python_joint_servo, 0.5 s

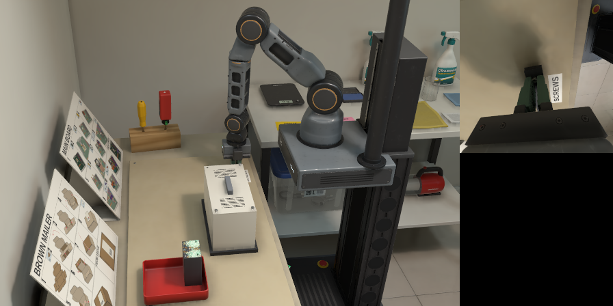R joints 18 44 135 11 1 -119, 331 -87 834, 1 0 -100, -100 0 -1, 8. Torso joints 592. Base. Camera 595 1575 1920, -12 -84 -52, -99 13 2
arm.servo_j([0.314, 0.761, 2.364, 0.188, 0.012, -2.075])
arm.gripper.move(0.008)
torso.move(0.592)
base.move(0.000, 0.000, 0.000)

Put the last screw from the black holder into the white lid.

arm.servo_j([0.199, 0.546, 2.403, 0.009, 0.188, -1.781])
arm.gripper.move(0.000)
